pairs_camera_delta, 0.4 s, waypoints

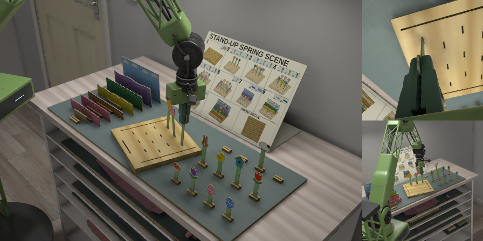R 7 11 1295, -6 86 51, -90 18 -40, 2. Base. Camera 806, 1 -85 -53

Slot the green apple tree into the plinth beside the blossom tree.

position x=+0 y=+1 z=+1 rotation rx=-0.1 ry=+0.0 rz=+0.0 grip=+10 | base forward=+0 left=+0 turn_left=+0.0
